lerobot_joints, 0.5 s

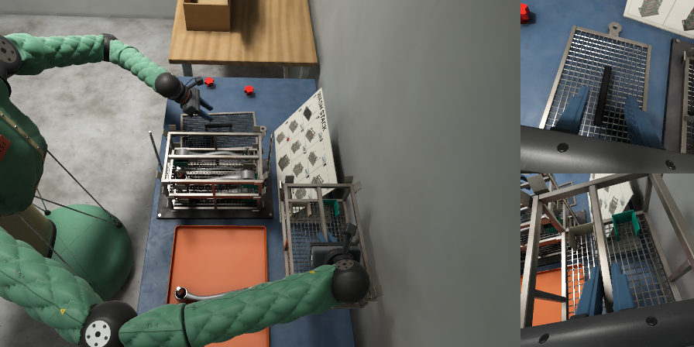R joints 85 38 -71 50 -58 87 -74, 1030 -345 329, 4 74 -67, 100 -5 0, 12. L joints 31 52 -38 128 -151 84 53, 722 278 120, 67 1 -75, 2 -100 0, 45. Torso joints 597. Base. Camera 784 -694 1221, 9 53 -85, 100 -8 5
{"right_j1.pos": 85.4, "right_j2.pos": 37.9, "right_j3.pos": -70.7, "right_j4.pos": 49.5, "right_j5.pos": -57.5, "right_j6.pos": 87.2, "right_j7.pos": -74.5, "right_grip.pos": 11, "left_j1.pos": 30.6, "left_j2.pos": 51.5, "left_j3.pos": -37.7, "left_j4.pos": 128.0, "left_j5.pos": -151.5, "left_j6.pos": 83.5, "left_j7.pos": 53.2, "left_grip.pos": 41, "t1.pos": 596.7, "forward.pos": 0.0, "left.pos": 0.0, "turn_left.pos": 0.0}

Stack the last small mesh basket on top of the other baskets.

{"right_j1.pos": 87.7, "right_j2.pos": 49.5, "right_j3.pos": -73.2, "right_j4.pos": 74.9, "right_j5.pos": -61.6, "right_j6.pos": 69.2, "right_j7.pos": -47.4, "right_grip.pos": 0, "left_j1.pos": 30.6, "left_j2.pos": 51.5, "left_j3.pos": -37.7, "left_j4.pos": 128.0, "left_j5.pos": -151.5, "left_j6.pos": 83.5, "left_j7.pos": 53.2, "left_grip.pos": 41, "t1.pos": 597.0, "forward.pos": 0.0, "left.pos": 0.0, "turn_left.pos": 0.0}
